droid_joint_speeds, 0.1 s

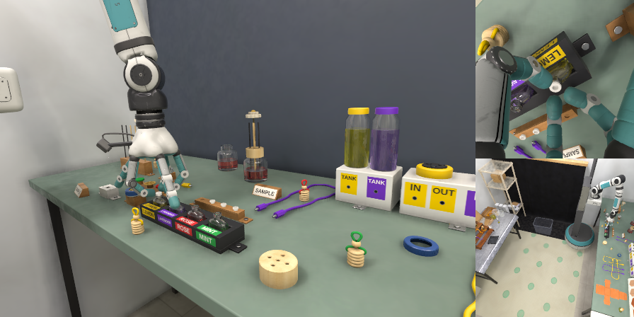R joints 40 37 130 2 13 -42, 353 -226 53, 0 0 -100, 100 0 0, 20, tips 0 -17 132, 112 -36 130, 11 15 132, -11 14 132, -113 -37 129. Torso joints 764. Base. Camera 50 -743 249, 72 66 -21, 66 -75 -5

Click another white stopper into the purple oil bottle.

[0.00, 0.00, 0.00, 0.00, 0.00, 0.00, 0.87, 0.000, 0.000, 0.000, 0.000, 0.000, 0.000, 0.000, 0.000, 0.000, 0.000, 0.000, 0.000, 0.000, 0.000, 0.000, 0.000, 0.000, 0.000, 0.00]
